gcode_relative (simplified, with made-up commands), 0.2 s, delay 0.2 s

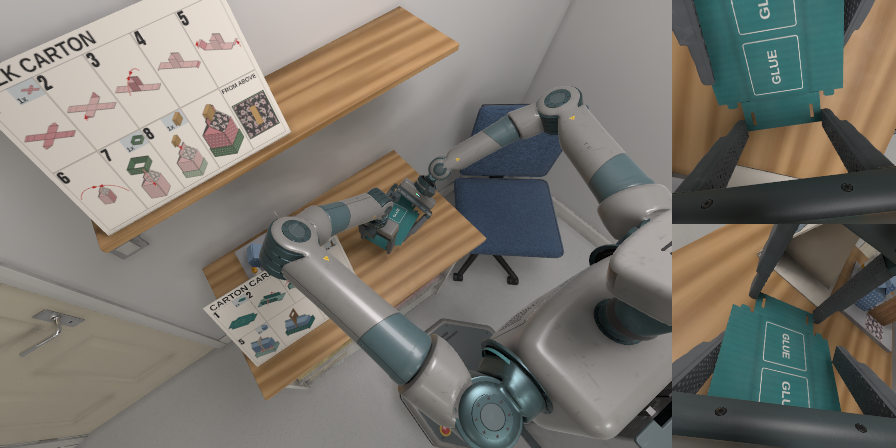R 579 6 78, 0 77 -63, 87 32 38, 128. L 554 81 78, 1 0 -100, -94 -35 -1, 93. Base. Camera 182 366 1100, 44 -18 -88, -56 -82 -11

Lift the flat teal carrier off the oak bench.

T1 G91 G1 X5.1 Y1.4 Z-4.0 A-2.1 B6.6 C-0.5 S128.0
T2 G91 G1 X0.0 Y0.0 Z0.0 A0.0 B0.0 C0.0 S89.8
